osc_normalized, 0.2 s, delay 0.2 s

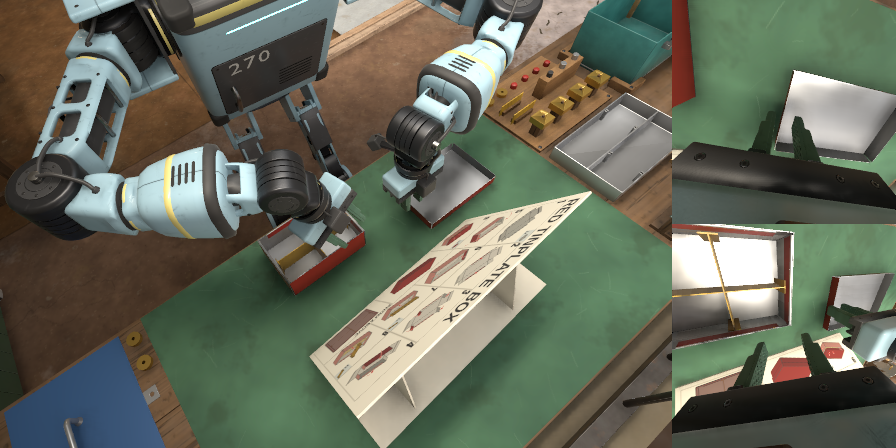R 511 -56 108, 8 41 -91, -33 87 36, 48. L 488 104 41, -1 6 -100, -13 99 7, 24. Base. Camera 831 -196 725, -48 17 -86, 49 86 -10

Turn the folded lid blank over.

[0.000, 0.000, 0.000, 0.000, 0.000, 0.000, 0.13, -0.001, 0.000, -0.077, 0.000, 0.000, 0.000, 1.00, 0.000, 0.000, 0.000]
